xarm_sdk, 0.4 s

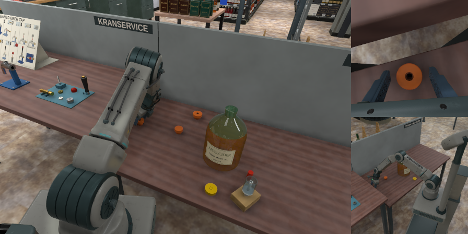R 709 31 32, 20 35 -91, 85 -52 -1, 66. Camera -188 -193 741, 80 3 -60, 6 -100 3
arm.set_servo_cartesian([709.0, 30.6, 32.1, -179.3, -24.1, 58.5])
arm.set_gripper_position(507)

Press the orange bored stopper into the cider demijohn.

arm.set_servo_cartesian([709.0, 30.7, 32.2, -179.4, -24.1, 58.4])
arm.set_gripper_position(248)
